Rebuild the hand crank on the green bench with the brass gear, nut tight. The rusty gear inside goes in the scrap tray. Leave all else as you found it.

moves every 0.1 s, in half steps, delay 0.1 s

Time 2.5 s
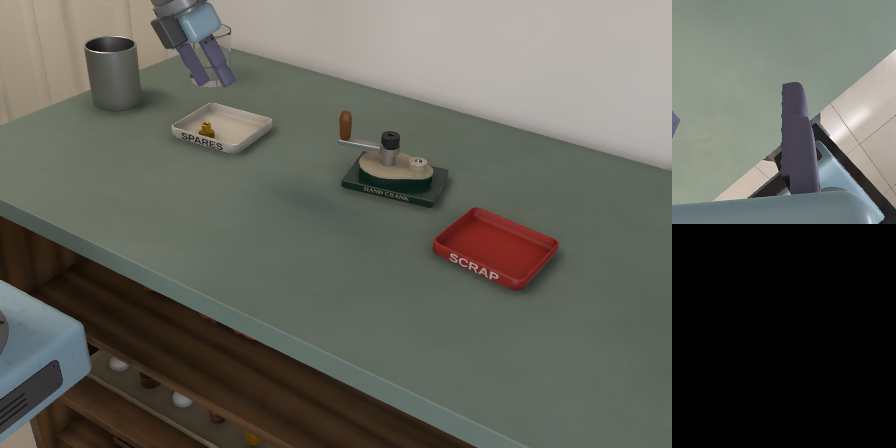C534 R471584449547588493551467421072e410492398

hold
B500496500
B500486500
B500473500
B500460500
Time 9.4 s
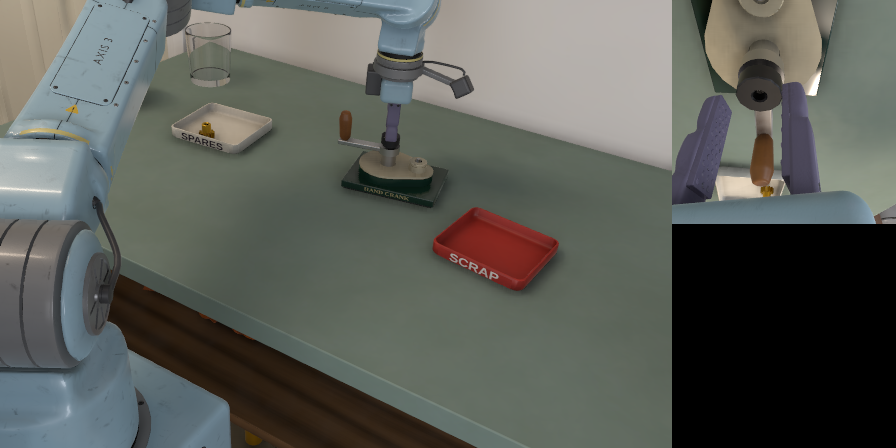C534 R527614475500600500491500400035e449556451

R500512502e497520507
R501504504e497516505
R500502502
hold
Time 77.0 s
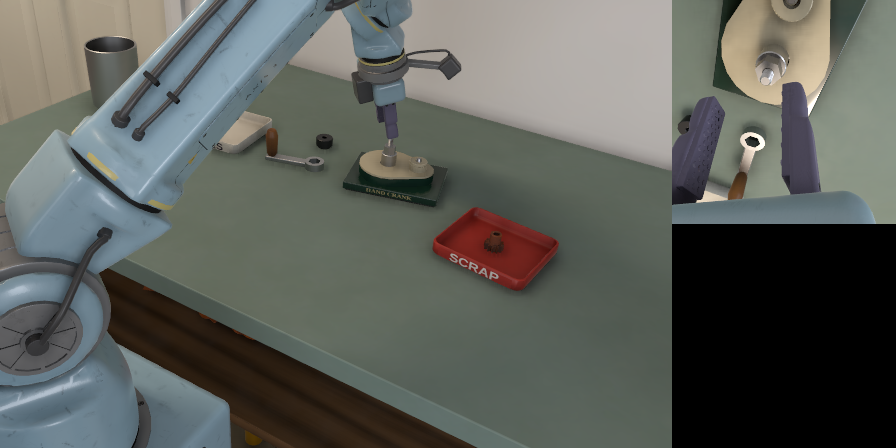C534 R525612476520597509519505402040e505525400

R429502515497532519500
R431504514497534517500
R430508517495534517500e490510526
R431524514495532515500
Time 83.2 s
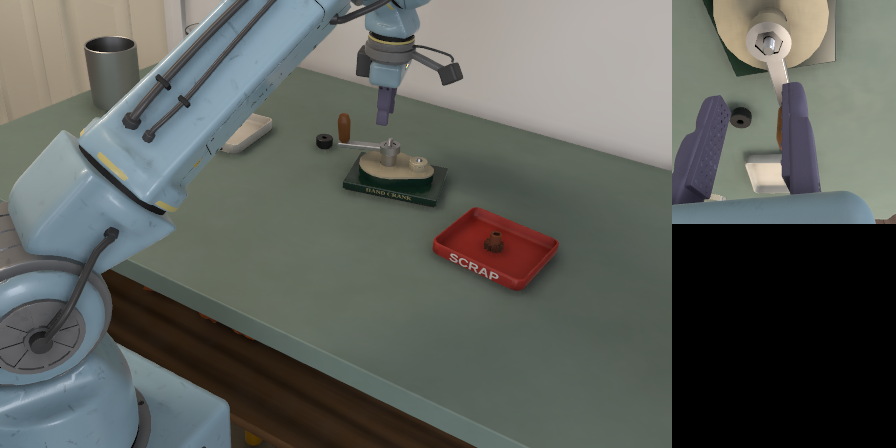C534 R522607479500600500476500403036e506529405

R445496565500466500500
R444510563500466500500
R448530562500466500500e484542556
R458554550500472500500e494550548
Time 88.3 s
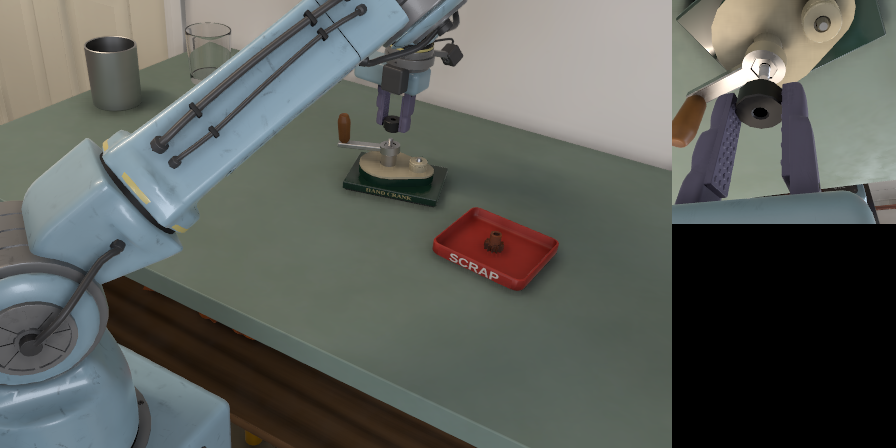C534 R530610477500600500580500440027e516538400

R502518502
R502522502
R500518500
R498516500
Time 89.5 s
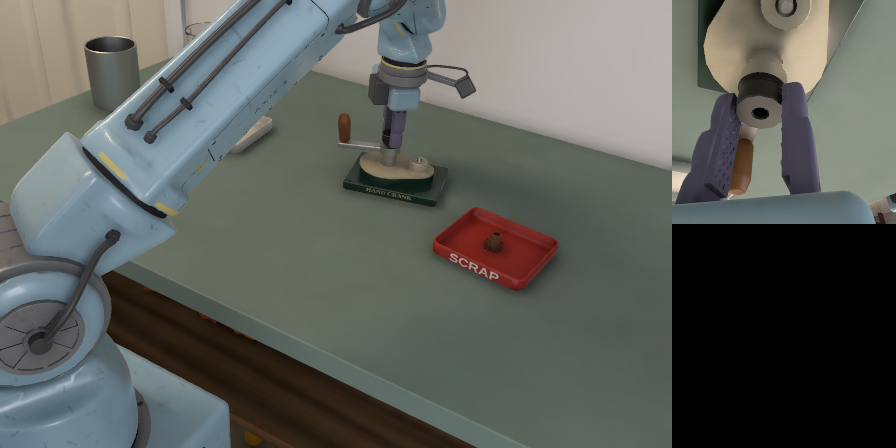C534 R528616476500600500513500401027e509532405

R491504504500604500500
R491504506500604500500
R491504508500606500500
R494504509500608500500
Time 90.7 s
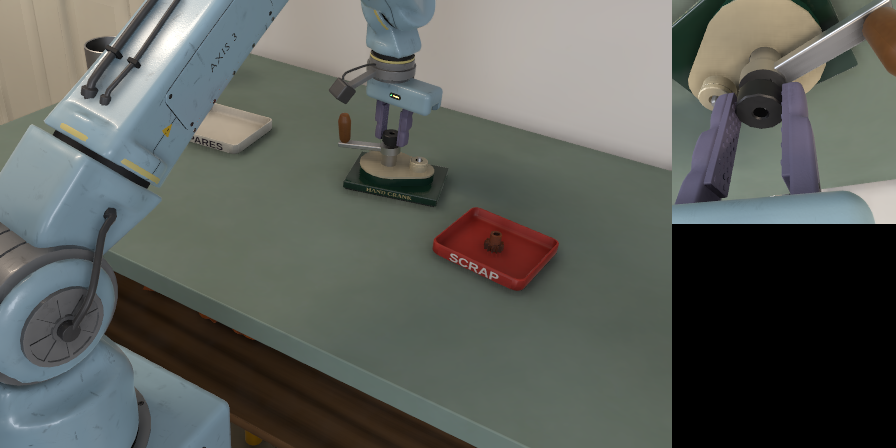C534 R525616482500600500428500569027e491527418

R513504504500614500500
R514504501500614500500
R514504500500612500500
R515504495500614500500
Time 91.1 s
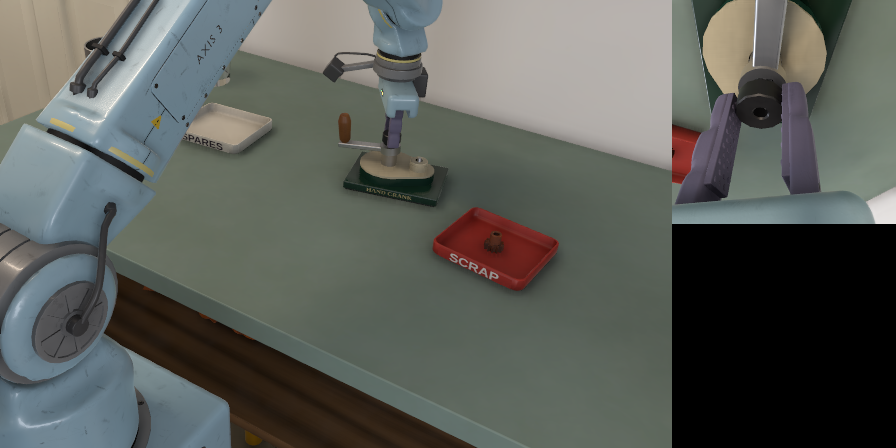C534 R528616483500600500505500600027e486529423

R513504494500614500500
R512504490500614500500
R510504488500614500500
R508504486500612500500
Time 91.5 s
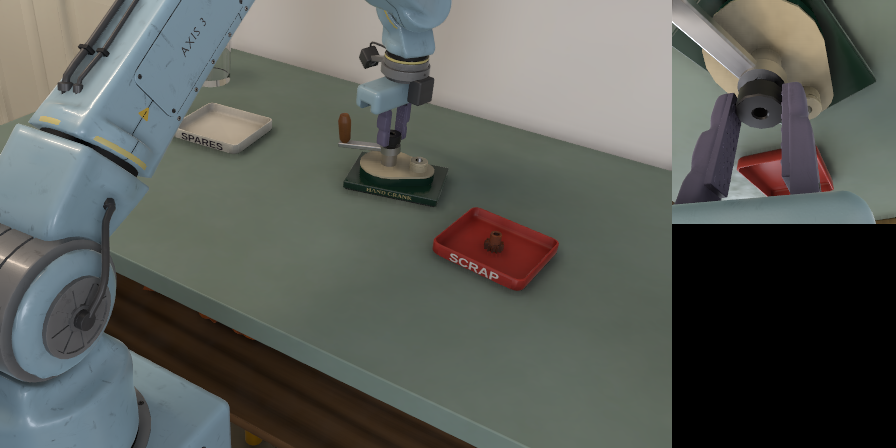C534 R530616481500600500579500561027e481530427

R503504485500612500500
R501504486500612500500e474504515
R499504484500616500500e472504515
R496504487500614500500
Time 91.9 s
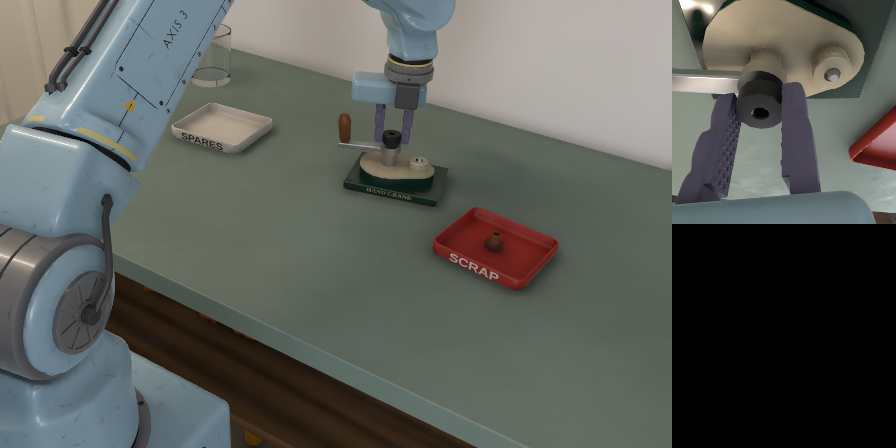C534 R531616479500600500598500480027e475531431

R494504487500614500500
R492502489500604500500
R493502493500584500500
R493502495500562500500
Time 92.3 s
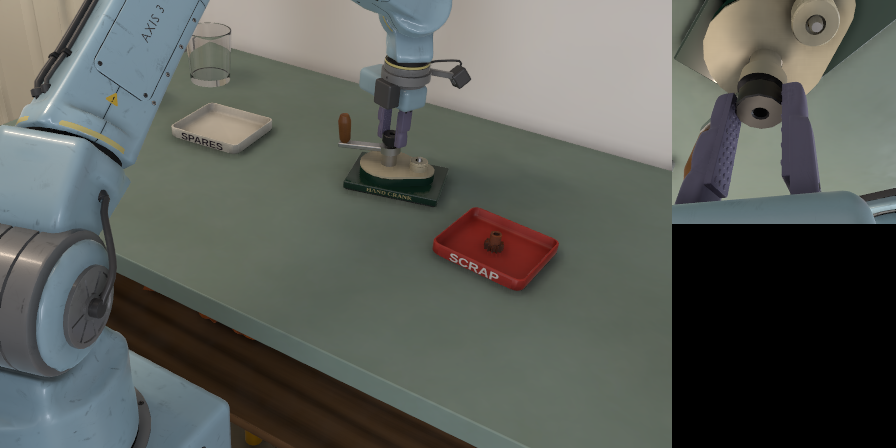C534 R530616476500600500553500415027e467533435

R493502497500552500500
R495504497500550500500e468524524
R495504497500550500500e449552544
R495504497498548498500e439576556
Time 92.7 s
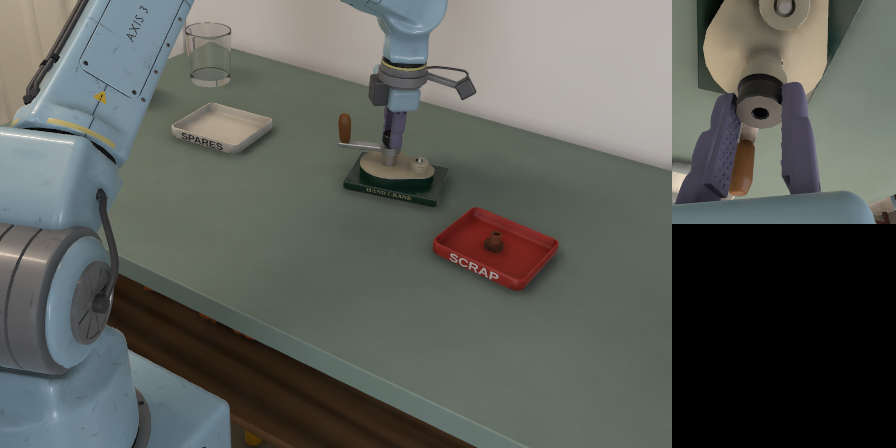C534 R528616476500600500515500401027e462536439

R494504499498546498500e443590555
R496502501500530498500e464566537
R498502500500512500500
R500502500500502500500
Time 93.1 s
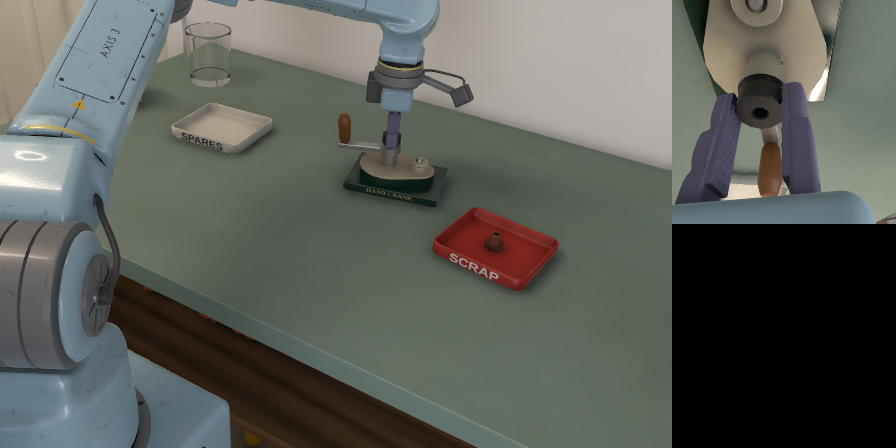C534 R527616476500600500489500401027e451551448

hold
R500502500500500500511
Re495512505
hold
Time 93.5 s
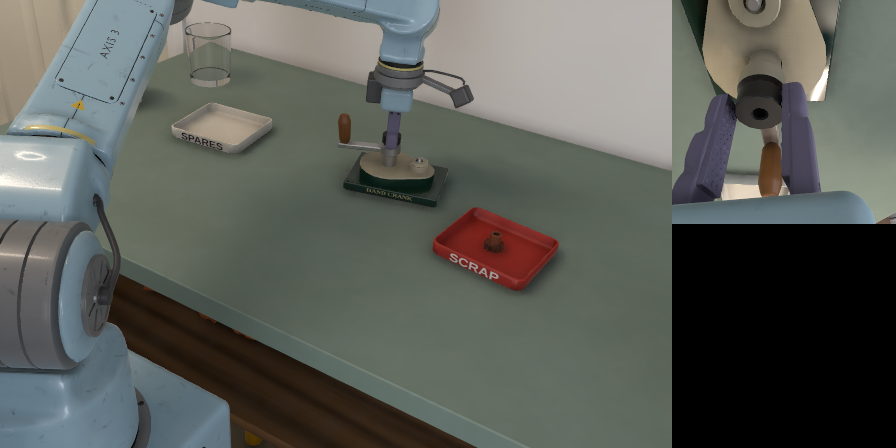C534 R527616475500600500488500401036e451552449

hold
hold
R500500498
R501500494500496500500
R505500495500472500500
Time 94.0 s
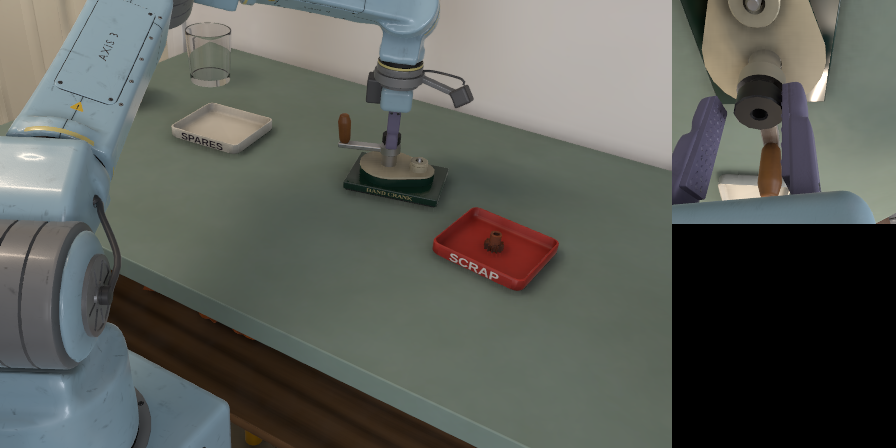C534 R527616475500600500488500401038e450553449

R510500498500442500500
R513500502500414500500
R515500505500398500500
R516500509500392500500
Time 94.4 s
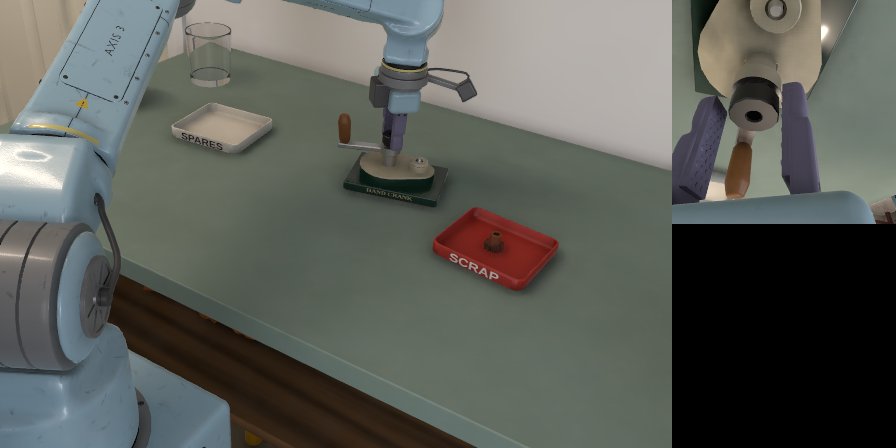C534 R529616475500600500528500404038e454548447

R512500512500390500500
R509500515500388500500e533478482
R507498517500388500500e531482482
R503500516500390502500
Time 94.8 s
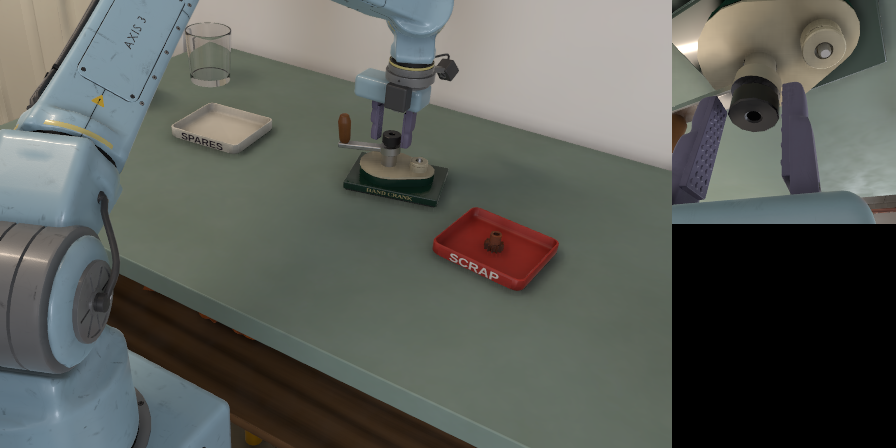C534 R532616477500600500590500457038e461542442

R501500516500392502500
R497500517500392500500
R493500516500388500500
R490498514500388500500
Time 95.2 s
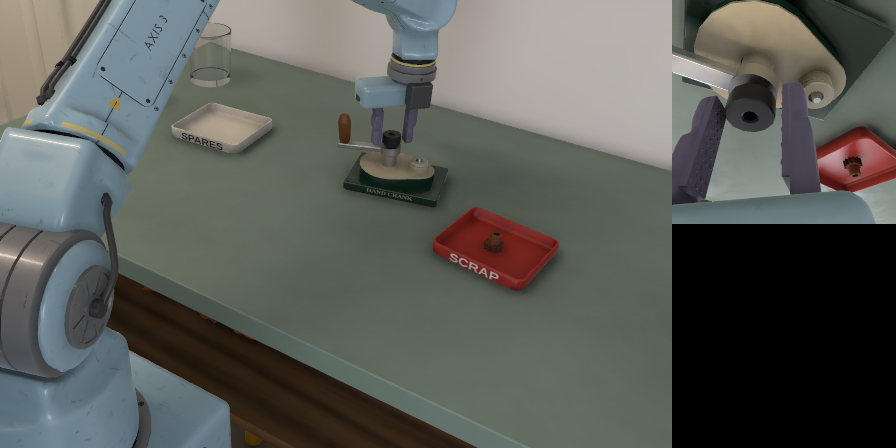C534 R532616481500600500592500538038e468538438

R488500510500390500500
R485500507500392500500
R485500505500388500500
R484500503500390500500
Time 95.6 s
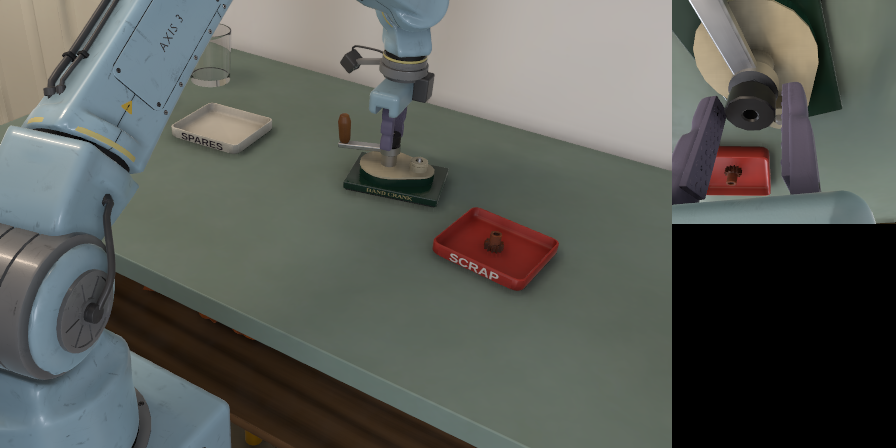C534 R529616483500600500531500595038e473534433

R482500499498390500500
R482500493498390500500
R486500490500392500500
R490500488500390500500
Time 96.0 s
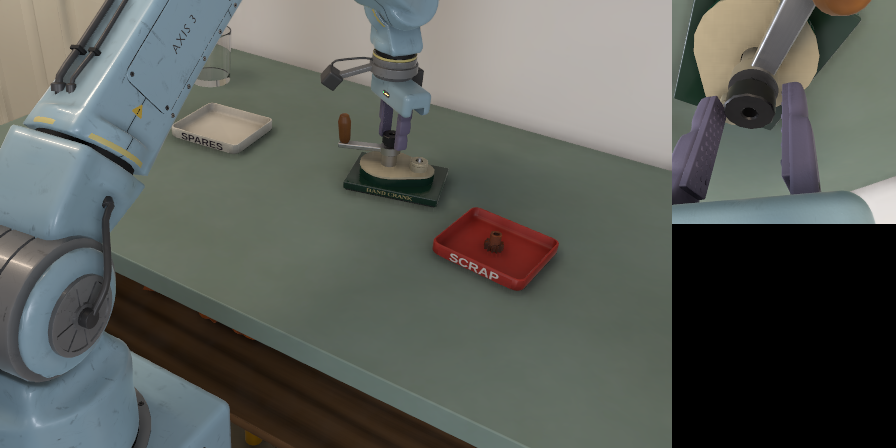C534 R526616483500600499450501587038e477530428

R491500485500390500500
R493500485500388500500
R497500484500390502500
R501500484500390502500
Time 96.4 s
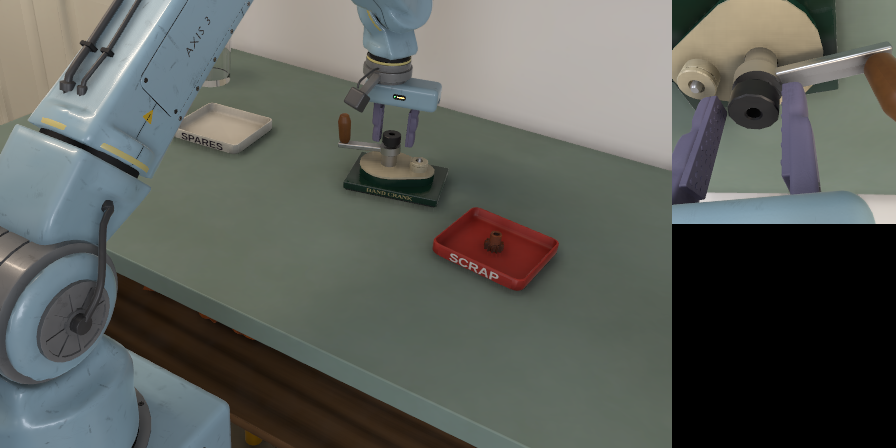C534 R524616480500600500402500520038e483526422

R505500483500390500500
R507500484500390500500
R510500486500390500500
R514500489500392500500
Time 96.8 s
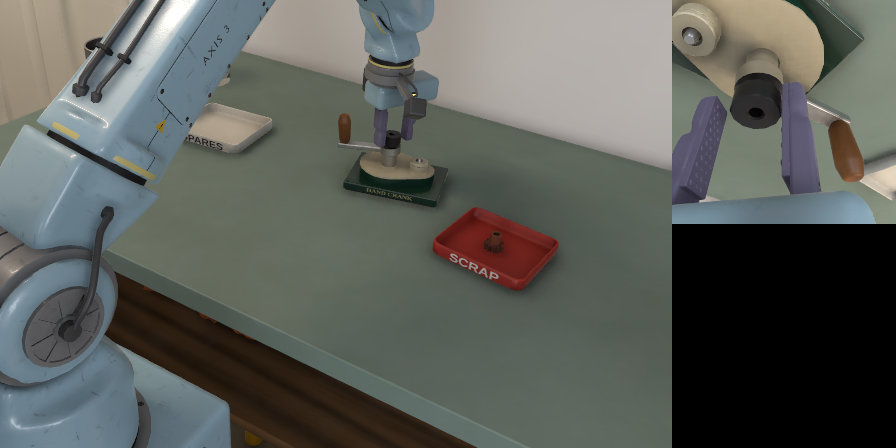C534 R525616477500600500420500440038e490525416

R515500493500392500500
R516500497500396502500
R516500499500394502500
R516500501500396500500
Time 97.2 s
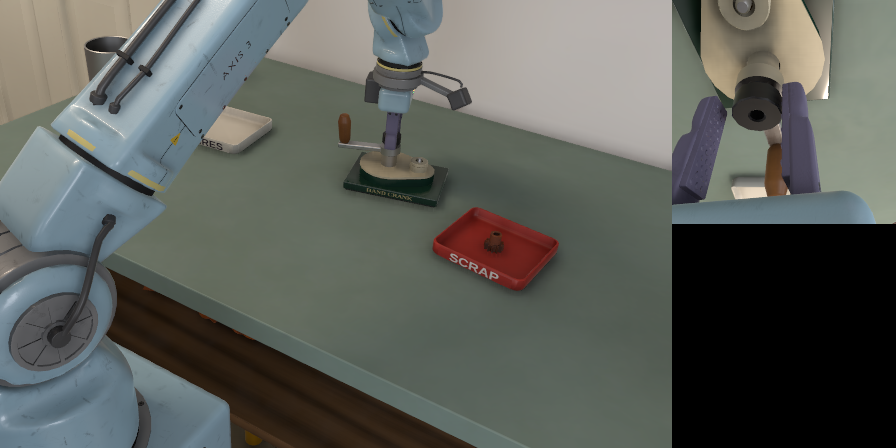C534 R528616475500600499489500401038e497527411

R513502504502400500500
R511500506500418502500
R509500504500448500500
R503502504500470500500
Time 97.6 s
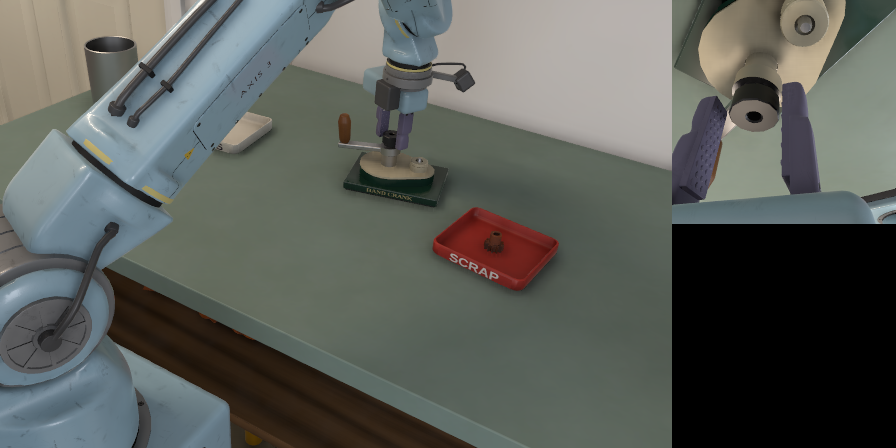C534 R531616476500600500559500419038e504530408

R500500502500476500500e513508496
R500502502500474500500e537522481
R500502502500476502500e561542469
R504498501500484500500e554540472
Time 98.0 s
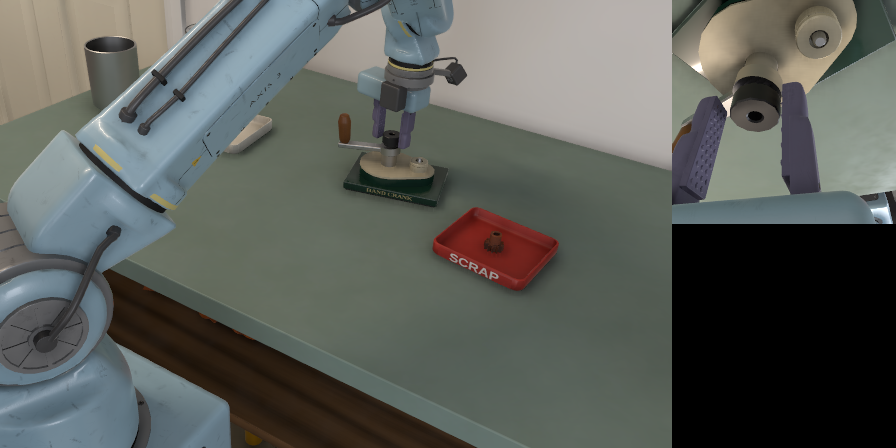C534 R531616476500600500575500434038e508533406

hold
R498498502500498500500
hold
R500502500500500500493
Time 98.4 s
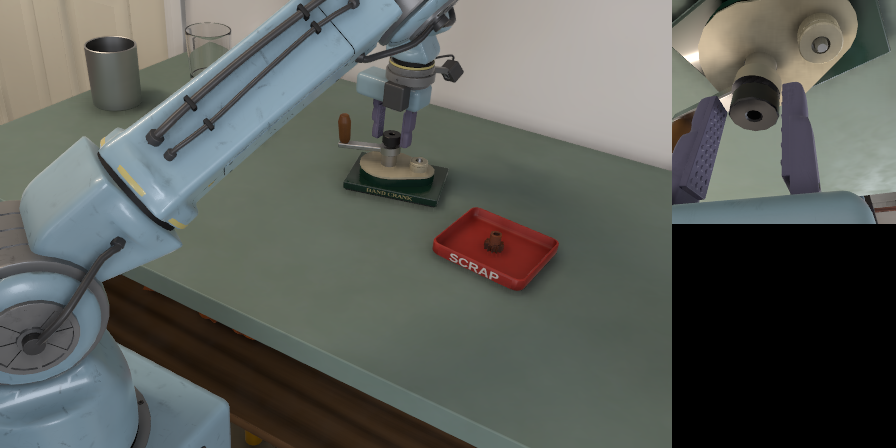C534 R532616477500600500580500440038e515538403

R498502500
R494500501500500500489
R492500501
hold
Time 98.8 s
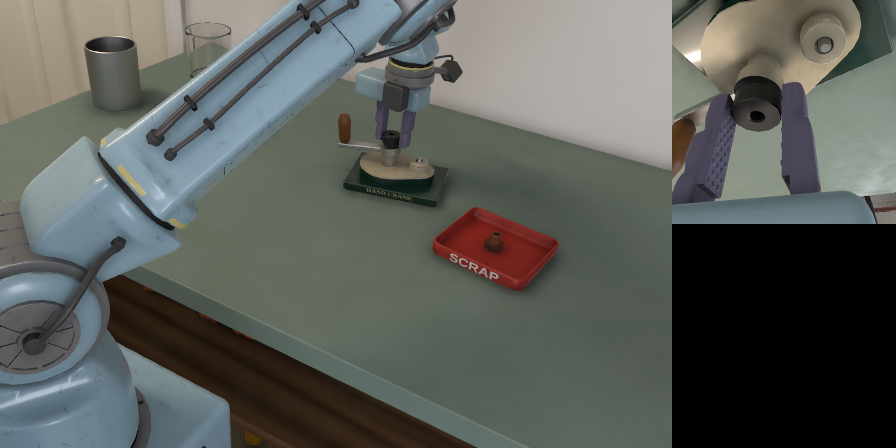C534 R531616477500600500580500441028e515538403

R498500498500512502500
R495500497500528502497
R495500497500550500500
R493500495500572500500
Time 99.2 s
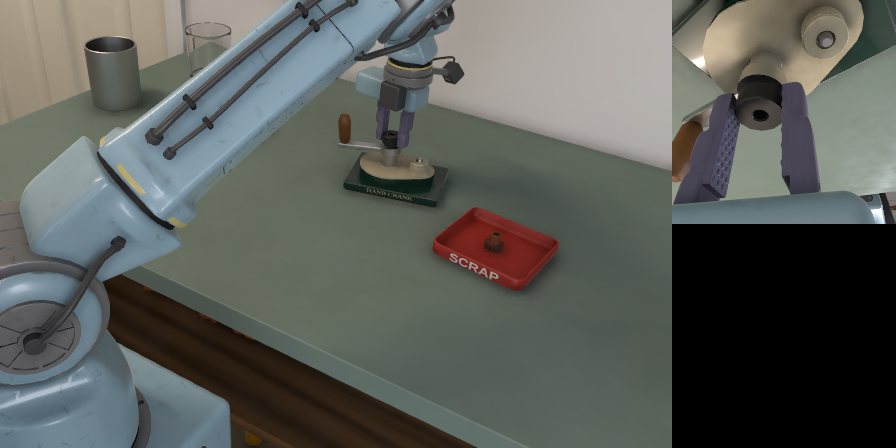C534 R531616477500600500574500433028e514537403

R489500496500588500500e475478509
R489500498500594500500e470476514
R488500502500598500500
R489500504500600500500
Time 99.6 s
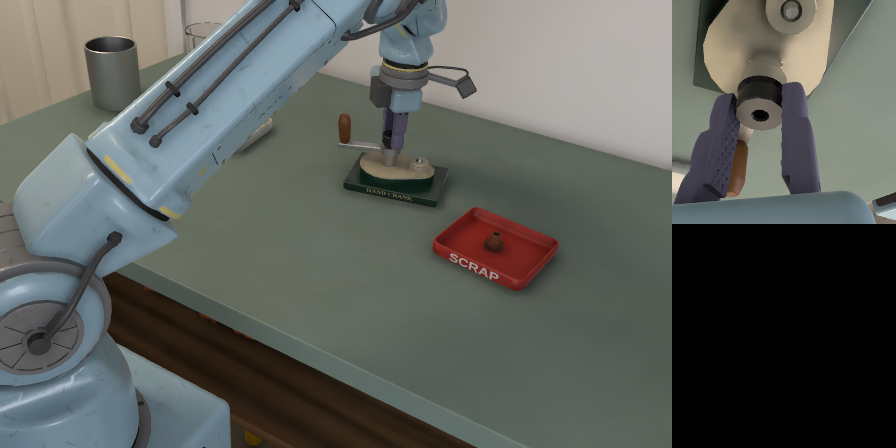C534 R529616476500600500520500402028e509533404

R489500506500600500500
R491500506500602500500
R491500508500602500500
R494500509500604500500
